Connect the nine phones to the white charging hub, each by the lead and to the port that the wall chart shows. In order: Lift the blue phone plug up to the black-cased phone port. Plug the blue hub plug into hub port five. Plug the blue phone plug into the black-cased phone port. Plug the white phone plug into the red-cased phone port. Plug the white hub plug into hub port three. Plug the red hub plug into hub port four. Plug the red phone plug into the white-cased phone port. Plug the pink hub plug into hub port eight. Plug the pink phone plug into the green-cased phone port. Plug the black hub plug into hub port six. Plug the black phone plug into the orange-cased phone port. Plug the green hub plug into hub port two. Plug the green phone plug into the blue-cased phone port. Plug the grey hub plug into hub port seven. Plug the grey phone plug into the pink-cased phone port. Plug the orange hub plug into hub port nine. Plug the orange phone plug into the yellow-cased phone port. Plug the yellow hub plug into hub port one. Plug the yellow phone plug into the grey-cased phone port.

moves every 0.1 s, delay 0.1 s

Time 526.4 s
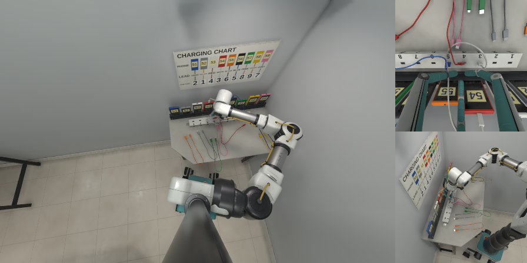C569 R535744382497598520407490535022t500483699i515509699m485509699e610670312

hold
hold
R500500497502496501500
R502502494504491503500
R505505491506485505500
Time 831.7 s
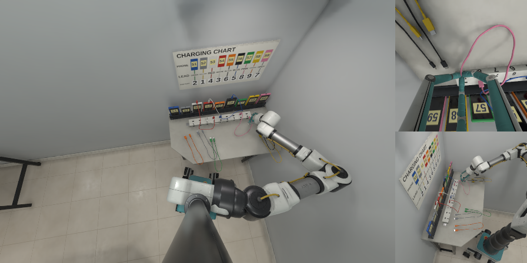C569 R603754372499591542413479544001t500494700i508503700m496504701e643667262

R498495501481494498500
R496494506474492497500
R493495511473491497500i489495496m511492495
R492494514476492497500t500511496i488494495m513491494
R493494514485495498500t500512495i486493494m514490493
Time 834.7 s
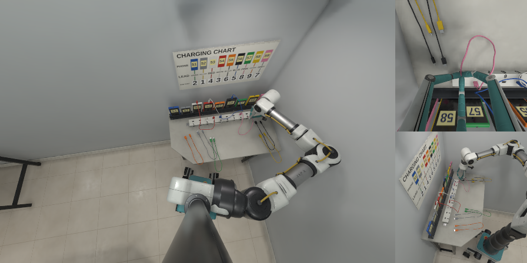C569 R601749375498600509407495536001t500494701i508503700m496504701e636662283

R499520500
R498517504499500499500
R498510507503500500500
R498504508506500500500
R498502508506500501500
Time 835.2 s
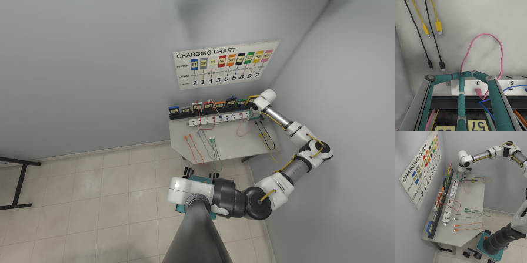C569 R601756376500600503407499536001t500494701i508503700m496504701e632665288

R497503505506500501500
R498504503505500501500
R499505501505500501500
R499506501506500501500t500510496i489495496m510492495e505501491
R499506500510500501500t500511496i487494495m512491494
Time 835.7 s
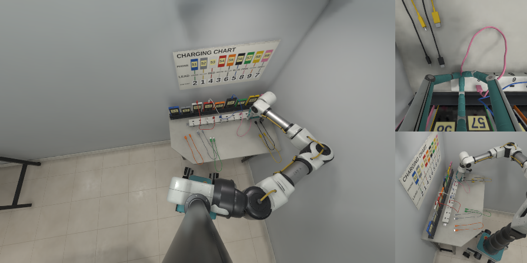C569 R601758379498599512407494536000t500494700i508503700m497504701e634667286

R499506499514500502500t500512495i486493494m513491493
R498506498517500503500t500514495i484493494m514490493
R499505496519500503500t500515495i483492493m514488493
R498502496518500503500t500516494i482491492m515487492
R499501496516500502500i482491492
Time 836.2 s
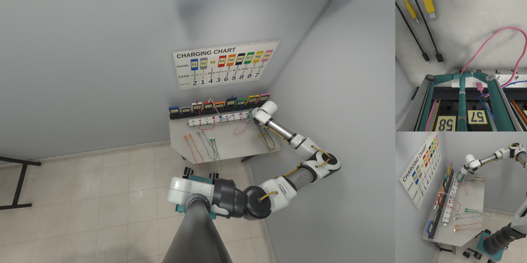C569 R601759380495595532407484534000t500495700i507503700m499504699e638668276

R498501498511499502500
hold
hold
hold
hold
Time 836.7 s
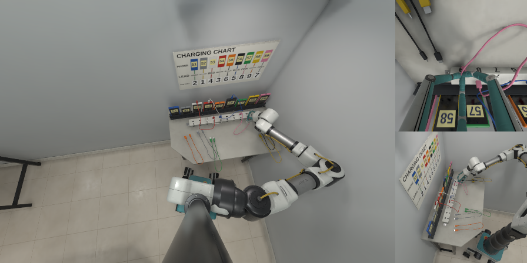C569 R600759380493590543407478530000t500495700i507502700m499504699e641670268

R499498499
R499496499501500500500
R499493499
R499490499
R499488499501501500500t500513495i484493494m513489494
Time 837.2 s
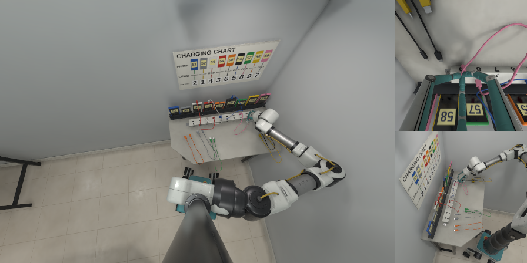C569 R600758380493589544407478530000t500495700i507502700m499504699e641670267

R499486498t500509497i489495496m508492496
R498484498500500500500t500508498i491496497m506493497
R498483499497500499500
R498481500491500498500t500508497
R497481500486500498500
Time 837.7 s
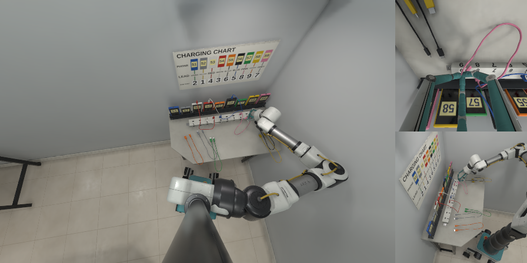C569 R600752379493590543407478531000t500495700i507503700m499504700e642668266

R496481501484500498500
R496484500485500498500
R497488499489500498500
hold
hold
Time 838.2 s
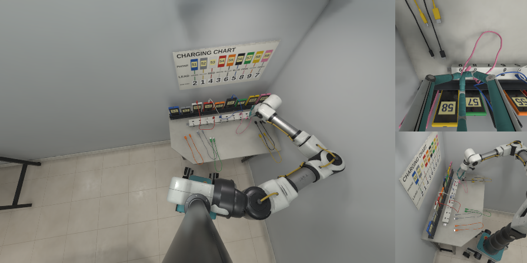C569 R600746378496597524407488534000t500495700i507503700m499504700e638663277

hold
hold
hold
hold
hold
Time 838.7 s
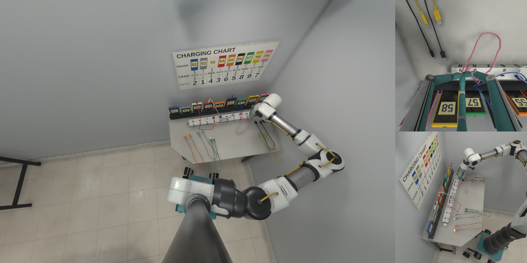C569 R600746378496597524407488535000t500495700i507503700m499504700e638663277

hold
hold
hold
hold
R502504496
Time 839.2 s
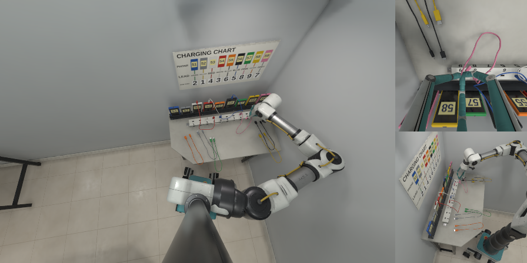C569 R600746378496597524407488535000t500495700i507503700m499504700e638663277

R506510493
R511518488e505503488
R513521486501500500500
R511522486504500500500
R508522486507500501500
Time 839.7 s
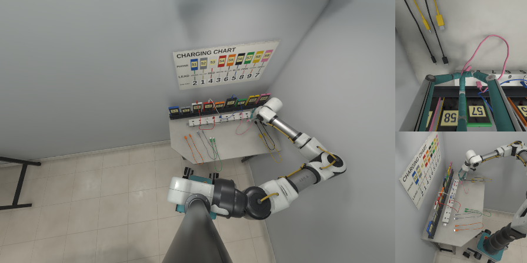C569 R604753374496597524407488535000t500495700i507503700m499504700e640664274

R504521484510500501500
R502518482512500502500
R500516479513499502500
R499513478514500502500
R498513477515500502500
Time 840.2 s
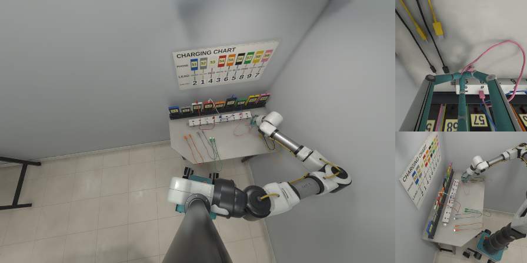C569 R606761369494592539407481532000t500495700i507503700m499504700e643668261

R498512478516500503500
R498513478517500503500t500509497i490495496m507492496
R498512479517500503500
R497511479516500503500t500510496i488494495m509491495
R497510480515499502500t500511496i487493495m511490495
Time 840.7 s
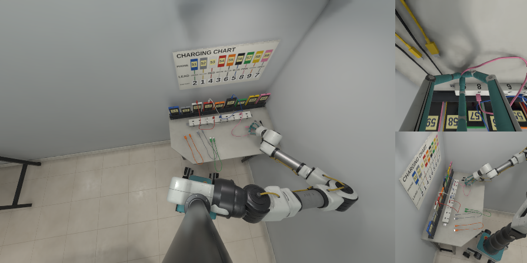C569 R605766361492580559408470527000t500495700i507503700m499504700e646670244

R497507483512499502500t500512495i485492494m512489494
R497505486508499501500t500513495
R498501492505499501500t500508496i489495495m507492495
R498500496t500499498i498500498m498498498
Rt500493500i504503500m491502500
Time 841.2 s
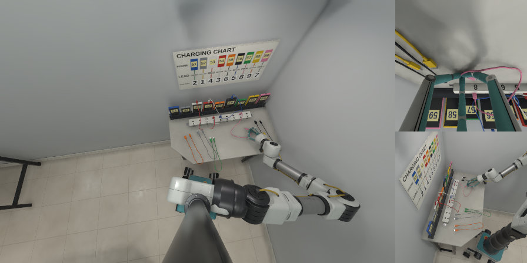C569 R604768356489571570409465522000t500495700i507503699m499504699e646671236

Rt500493500i505504500m490503500
Rt500494501i504504501m492503501
Rt500494500i503503500m497501500
Rt500495501i503502501
hold
